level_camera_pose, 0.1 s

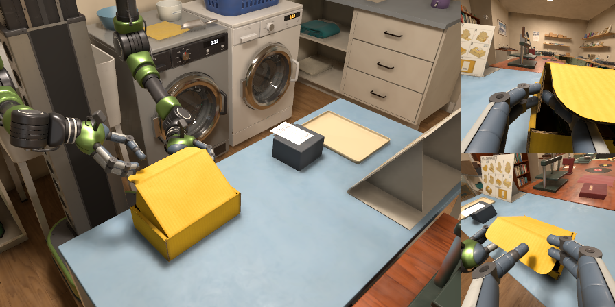R -231 553 722, 85 50 -19, -21 0 -98, 29, tips 0 -24 146, 12 22 146, -12 23 147. L -66 635 812, 70 4 -72, -72 -1 -70, 0, tips 0 11 144, 12 -3 143, -12 -5 143. Base. Camera 737, 0 59 80, 100 1 0
R442638431585550481479500402029t500500500i500500500m500500500 L484659453570504428428499430000t500500500i500500500m500500500 B500500500

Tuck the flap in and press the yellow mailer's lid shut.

R449637430576565496499496400065t500480500i500521500m500520500 Lt500484492i500523486m500506497
